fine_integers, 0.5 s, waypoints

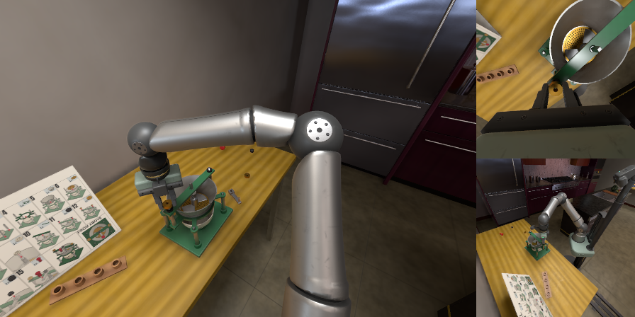R 446 226 225, 0 0 -100, 8 -100 0, 27. Base. Camera 16 127 703, 75 -21 -62, -26 -96 0
44637,22586,22457,-31344,-1333,19,2664,0,0,0

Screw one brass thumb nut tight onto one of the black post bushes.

44661,22541,21667,-31073,4471,4,24,0,1,3
